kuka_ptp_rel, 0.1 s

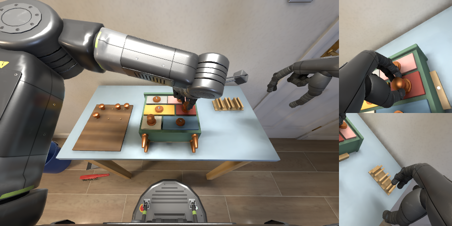R joints 147 88 -107 123 99 -81 19, 380 -345 229, 0 0 -100, 94 33 0, 55, tips 15 12 125, 24 81 125, 6 82 125, -10 40 66, -22 39 59. L joints 118 3 -97 106 75 -94 113, 428 -71 136, 0 0 -100, -98 -21 0, 20, tips 16 -29 124, 23 -64 126, 6 -64 125, -10 -40 59, -21 -40 54. Torso joints 212. Base. Head 0 46. Camera 132 -3 469, 60 0 -80, 0 -100 0

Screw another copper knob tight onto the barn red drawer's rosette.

R: PTP_REL {A1 -0.01, A2 0.06, A3 -0.01, A4 -0.02, A5 0.00, A6 0.00, A7 -0.07}
R: GRIP(54.7)
L: PTP_REL {A1 -1.51, A2 3.75, A3 0.87, A4 1.56, A5 -1.24, A6 6.70, A7 -11.87}
L: GRIP(5.2)
